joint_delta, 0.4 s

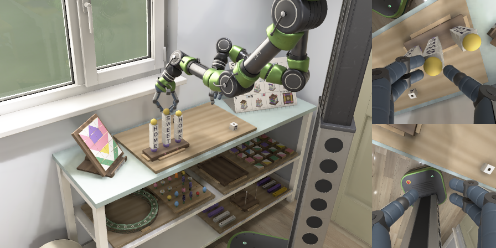R joints 12 -12 120 42 -105 100, 383 -214 278, 0 0 -100, -16 -99 0, 43, tips 0 -31 145, 12 29 147, -12 29 146. L joints -38 31 61 -34 -74 -115, 585 -103 249, -4 -1 -100, 92 39 -3, 26, tips 0 22 144, 12 -22 146, -12 -22 146. Torso joints 824. Base. Camera 104 1421 1075, 21 -84 -49, -96 -26 3

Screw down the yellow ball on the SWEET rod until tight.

R500500500500500500501t500500500i500500500m500500500 L498504523496463508505t500502500i500499500m500498500 B500500500
